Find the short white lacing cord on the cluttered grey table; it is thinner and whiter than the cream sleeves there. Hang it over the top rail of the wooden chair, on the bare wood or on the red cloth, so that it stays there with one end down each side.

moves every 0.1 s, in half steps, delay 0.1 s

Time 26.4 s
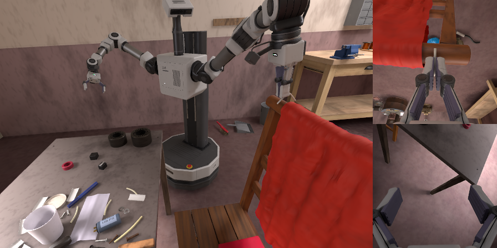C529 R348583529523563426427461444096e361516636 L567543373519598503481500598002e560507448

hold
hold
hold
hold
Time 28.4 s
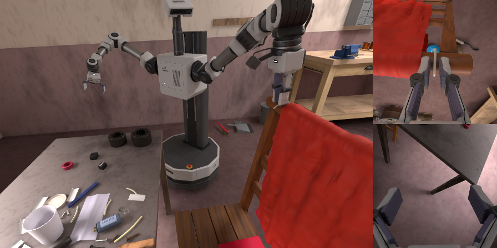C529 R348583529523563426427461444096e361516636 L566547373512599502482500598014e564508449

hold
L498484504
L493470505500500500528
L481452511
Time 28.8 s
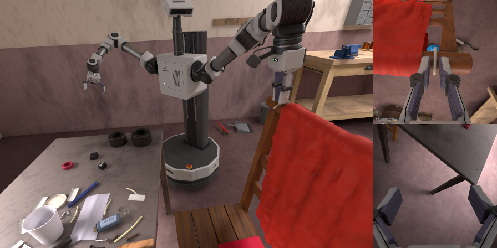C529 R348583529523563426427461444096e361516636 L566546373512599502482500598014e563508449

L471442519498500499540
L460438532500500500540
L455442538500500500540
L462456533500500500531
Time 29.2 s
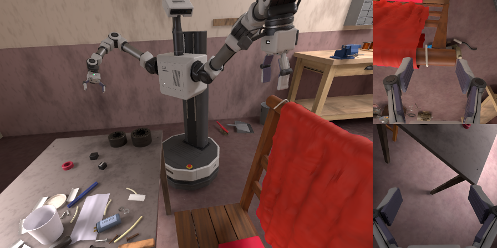C529 R348583529523563426427461444096e361516636 L559535377512599502482500598068e559503451

L475474524
L489488513
hold
hold
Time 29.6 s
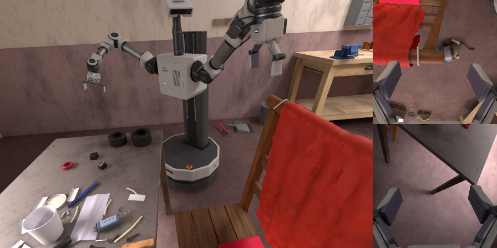C529 R348583529523563426427461444096e361516636 L554530381512599502482500598096e558498455

L501500503
hold
hold
hold
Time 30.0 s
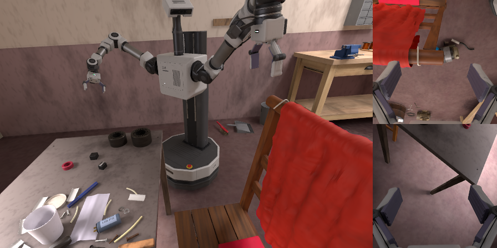C529 R348583529523563426427461444096e361516636 L554530381512599502481500598096e558498455

hold
hold
hold
hold
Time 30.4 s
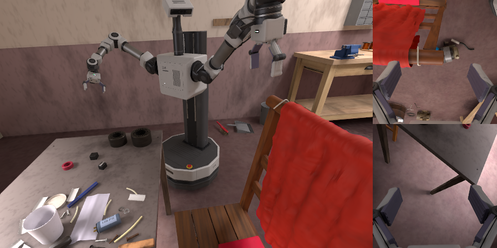C529 R348583529523563426427461444096e361516636 L554530381512599502481500598096e558498455

done
